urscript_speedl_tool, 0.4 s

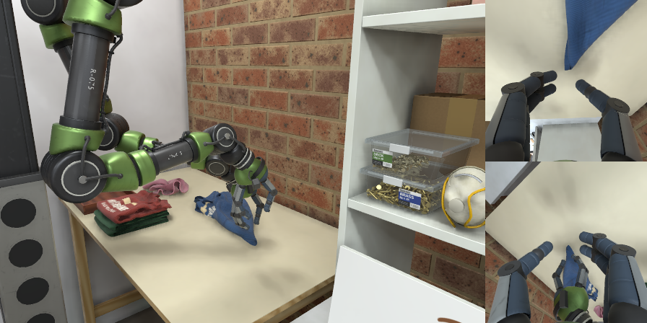R 37 399 929, 14 98 11, -96 16 -23, 40, tips 0 -29 145, 12 28 146, -12 28 147. L 23 505 1072, 18 98 -13, 81 -7 58, 29, tips 0 23 146, 12 -22 146, -12 -22 147. Base. Camera 587, 0 27 96, 100 0 0

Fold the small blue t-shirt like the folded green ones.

speedl(in_tool([0.001, 0.000, 0.000, 0.00, 0.00, 0.00]), a=5) # right
rq_move(173) # right
set_thumb([0.000, 0.000, 0.000]) # right
set_index([0.000, 0.000, 0.000]) # right
set_middle([0.000, 0.000, 0.000]) # right
speedl(in_tool([0.118, 0.022, -0.132, -0.03, 0.17, -0.21]), a=5) # left
rq_move(197) # left
set_thumb([0.000, 0.000, 0.000]) # left
set_index([0.000, 0.000, 0.000]) # left
set_middle([0.000, 0.000, 0.000]) # left
set_base([0.000, 0.000, 0.000])
